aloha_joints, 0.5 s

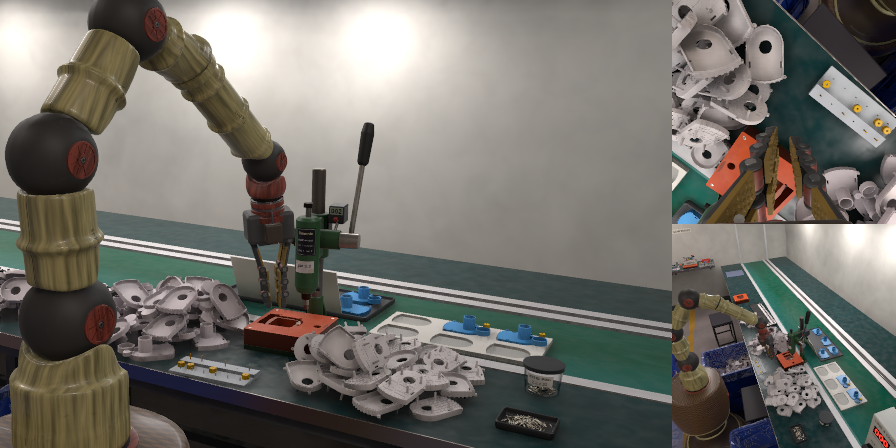R joints 3 -4 33 100 0 44 134, 548 -28 152, 14 -1 -99, -68 73 -10, 13. Torso joints 70. Base. Camera -725 -763 596, 89 42 -20, 43 -90 3
[0.053, -0.077, 0.574, 1.739, -0.006, 0.762, 2.339, 0.10, 0.070, 0.000, 0.000, 0.000]

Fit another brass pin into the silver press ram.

[-0.079, -0.037, 0.639, 1.799, 0.005, 0.737, 2.905, 0.10, 0.070, 0.000, 0.000, 0.000]
